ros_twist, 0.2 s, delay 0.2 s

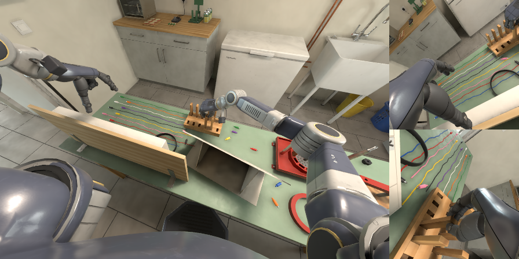R 618 22 904, 26 0 -97, 17 98 5, 7, tips 15 36 124, 23 58 125, 6 57 125, -10 41 60, -21 41 54. L 402 381 1172, 0 0 -100, -98 18 0, 96, tips 15 12 123, 23 -106 124, 6 -106 125, -10 -40 66, -21 -39 60. Base. Camera 106 13 1470, 58 9 -81, 15 -99 0

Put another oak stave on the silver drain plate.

right_twist: {linear: {x: -0.006, y: -0.035, z: 0.249}, angular: {x: -0.01, y: 0.00, z: -0.18}}
right_gripper: {position: 0.000}
right_thumb: {thumb_x: 0.000, thumb_y: 0.000, thumb_z: 0.000}
right_index: {index_x: 0.000, index_y: 0.000, index_z: 0.000}
right_middle: {middle_x: 0.000, middle_y: 0.000, middle_z: 0.000}
right_ring: {ring_x: 0.000, ring_y: 0.000, ring_z: 0.000}
right_little: {little_x: -0.002, little_y: 0.005, little_z: -0.007}
left_twist: {linear: {x: 0.000, y: 0.000, z: 0.000}, angular: {x: 0.00, y: 0.00, z: 0.00}}
left_gripper: {position: 0.096}
left_thumb: {thumb_x: 0.000, thumb_y: 0.000, thumb_z: 0.000}
left_index: {index_x: 0.000, index_y: 0.000, index_z: 0.000}
left_middle: {middle_x: 0.000, middle_y: 0.000, middle_z: 0.000}
left_ring: {ring_x: 0.000, ring_y: 0.000, ring_z: 0.000}
left_little: {little_x: 0.000, little_y: 0.000, little_z: 0.000}
cmd_vel: {linear: {x: 0.000, y: 0.000}, angular: {z: 0.00}}
